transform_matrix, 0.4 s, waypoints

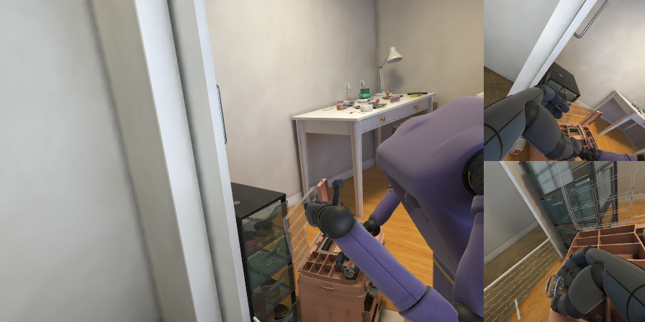R 438 -219 359, 15 85 -51, 91 -31 -26, 27, tips 15 16 105, 26 59 107, 7 59 107. L 544 101 771, -53 -81 -25, -85 49 20, 45, tips 16 -10 106, 26 -71 107, 7 -71 107. Camera 655 947 1142, 12 -96 -25, -99 -9 -13
right matrix: 0.385 0.911 0.145 0.438 0.425 -0.315 0.848 -0.219 0.819 -0.265 -0.509 0.359; gripper: 0.027; thumb: 0.015 0.016 0.105; index: 0.026 0.059 0.107; middle: 0.007 0.059 0.107
left matrix: 0.040 -0.848 -0.529 0.544 -0.317 0.491 -0.811 0.101 0.948 0.200 -0.249 0.771; gripper: 0.045; thumb: 0.016 -0.010 0.106; index: 0.026 -0.071 0.107; middle: 0.007 -0.071 0.107

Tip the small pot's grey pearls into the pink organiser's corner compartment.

right matrix: 0.290 0.938 0.190 0.435 0.190 -0.251 0.949 -0.227 0.938 -0.239 -0.251 0.365; gripper: 0.012; thumb: 0.018 0.030 0.103; index: 0.026 0.051 0.104; middle: 0.007 0.054 0.105
